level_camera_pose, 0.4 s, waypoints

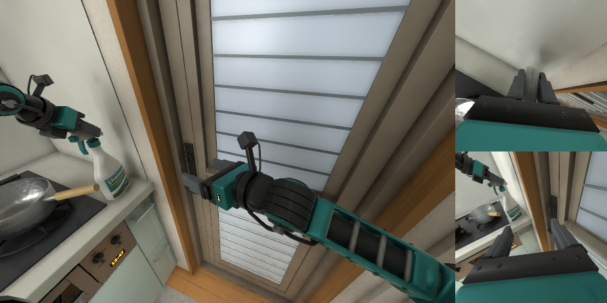R -57 251 292, -70 27 66, 70 7 71, 78. L -427 224 450, 1 71 70, 100 0 -2, 28. Camera 477, 0 55 83, 100 0 0
R486563323430527566570507571078 L393556362501571570600500498028

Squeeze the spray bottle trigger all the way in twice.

R485563323429526565569507572078 L395554362501571571600500498000
